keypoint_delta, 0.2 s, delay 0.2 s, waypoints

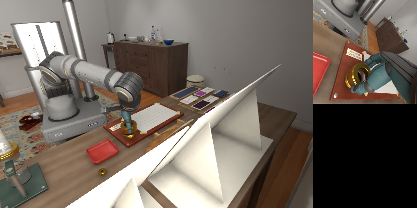R -120 348 525, 0 100 0, -25 0 97, 52, tips 13 4 105, 19 69 105, 4 69 105. Base. Camera 1144, -2 45 89, 100 5 0

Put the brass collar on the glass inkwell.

R500511500496500514504500485t501522498i499486498m501492498 B500499500
